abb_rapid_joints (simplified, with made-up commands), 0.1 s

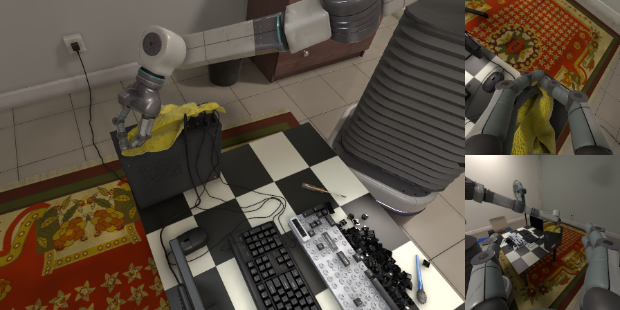R joints 65 12 -15 76 112 -95 32, 650 -39 649, -28 96 -7, 96 29 3, 126, tips 0 -75 146, 12 74 147, -12 74 147. L joints 62 48 -59 33 33 -56 -174, 602 831 286, 7 64 -77, 99 3 11, 0, tips 0 4 145, 12 -5 146, -12 -5 146. Torso joints 166. Camera 170 1085 839, 29 -53 -80, -84 -54 5
T_ROB_R: MoveAbsJ [64.8,12.4,-15.0,76.1,111.6,-94.9,32.1], v10, fine, tool0;
T_ROB_R: g_MoveTo 126.1;
T_ROB_R: Set_thumb [0.0,-74.9,145.6];
T_ROB_R: Set_index [11.5,73.6,146.7];
T_ROB_R: Set_middle [-11.5,73.6,146.7];
T_ROB_L: MoveAbsJ [61.6,48.4,-59.3,33.5,33.4,-56.3,-173.7], v10, fine, tool0;
T_ROB_L: g_MoveTo 0.0;
T_ROB_L: Set_thumb [0.0,4.2,144.9];
T_ROB_L: Set_index [11.5,-5.3,145.6];
T_ROB_L: Set_middle [-11.5,-5.1,146.1];
Set_torso [165.7];

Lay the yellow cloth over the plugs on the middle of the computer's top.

T_ROB_L: MoveAbsJ [61.6,48.3,-59.4,33.2,33.4,-56.1,-173.7], v20, fine, tool0;
T_ROB_L: g_MoveTo 33.8;
T_ROB_L: Set_thumb [0.0,29.0,145.3];
T_ROB_L: Set_index [11.5,-28.7,146.1];
T_ROB_L: Set_middle [-11.5,-28.0,146.6];
